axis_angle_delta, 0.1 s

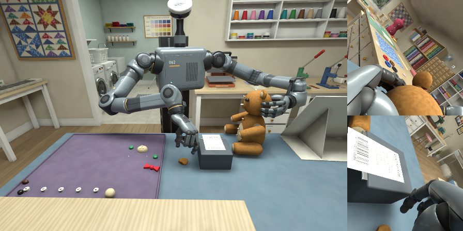R 537 -120 72, 15 -21 -97, 85 53 1, 35, tips 17 11 123, 27 81 125, 6 44 75, -13 40 67. L 502 228 215, -38 -92 -1, -92 38 2, 96, tips 16 20 119, 28 -93 126, 6 -98 126, -17 -92 122. Base. Camera 1067 -293 469, -88 22 -42, 24 97 -2

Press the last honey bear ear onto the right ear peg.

right position: 0.0 0.0 -0.3; rotation: -0.25 0.14 0.96 1.3; gripper: 3.6; thumb: 0.0 0.0 0.0; index: 0.0 0.0 0.0; middle: 0.0 0.0 -0.1; ring: 0.0 0.0 -0.1
left position: 0.0 0.0 0.0; rotation: 0.16 -0.98 0.14 0.1; gripper: 8.4; thumb: 0.1 -3.5 0.7; index: -0.1 2.9 -0.1; middle: -0.1 1.5 0.0; ring: -0.3 0.4 0.0
base: 0.0 0.0 0.0
